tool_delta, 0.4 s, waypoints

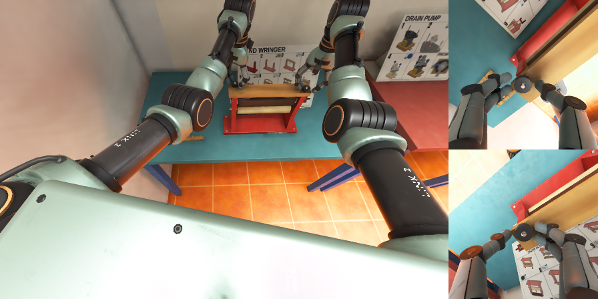R 325 434 520, 1 100 0, -87 1 49, 37, tips 0 -28 146, 12 26 146, -12 26 146. L 43 434 547, 0 100 0, 71 -1 -71, 37, tips 0 28 146, 12 -26 147, -12 -26 147. Base. Camera 692, 0 87 48, 100 0 0

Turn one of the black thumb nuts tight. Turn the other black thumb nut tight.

R500501501499500396501t500500500i500499500m500500500 L501499500500500396501t500500500i500500500m500499500 B500500500
